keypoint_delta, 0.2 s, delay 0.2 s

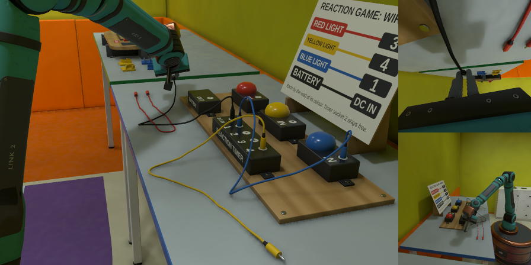R -85 355 1343, 2 59 81, -98 16 -9, 10. Camera 418, 0 39 92, 100 -1 0

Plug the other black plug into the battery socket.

R524449455497519483528532470
